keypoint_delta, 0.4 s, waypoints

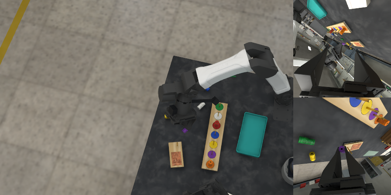R 45 1740 675, -16 86 -48, 47 -36 -81, 15. L 113 1682 416, -1 50 86, -85 45 -28, 75. Camera 1801, -6 91 42, 100 7 0

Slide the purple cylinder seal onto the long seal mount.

R504482469552506502524509514 L500500500501501500501500500
